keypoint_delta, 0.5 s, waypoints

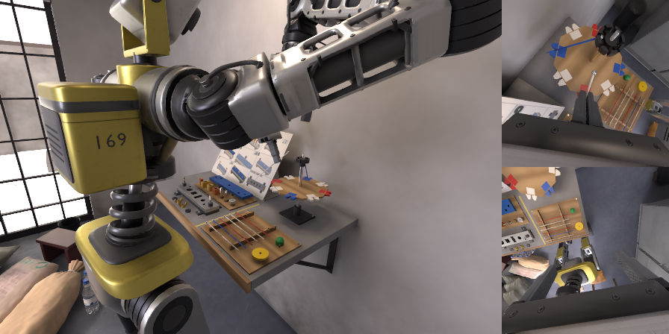R 77 59 548, -14 98 -11, 62 0 -79, 110. L 105 264 859, 32 89 -32, -48 -13 -87, 2. Base. Camera 454, 1 32 95, 100 -3 0

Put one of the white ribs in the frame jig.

R501500500498499501498501501 L555486497501502509511490487 B500500500
